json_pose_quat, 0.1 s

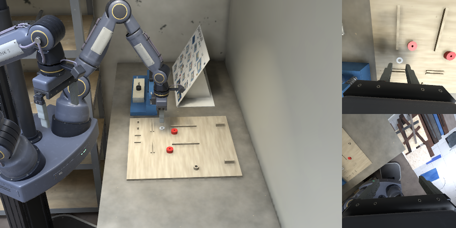R 380 -231 520, 0 0 -100, 0 -100 0, 110. L 329 438 71, 0 0 -100, 46 -89 0, 36. Base. Camera 1055 -919 1138, -37 74 -56, 89 45 0
{"right": {"position": [0.380, -0.231, 0.520], "rotation": [0.000, 1.000, 0.000, -0.001], "gripper": 0.110}, "left": {"position": [0.329, 0.438, 0.071], "rotation": [0.001, -0.972, -0.235, 0.000], "gripper": 0.036}, "base": [0.000, 0.000, 0.000]}

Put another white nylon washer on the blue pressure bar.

{"right": {"position": [0.380, -0.230, 0.520], "rotation": [0.000, 1.000, 0.000, 0.000]}, "left": {"position": [0.330, 0.437, 0.066], "rotation": [-0.001, -0.972, -0.236, -0.001]}}
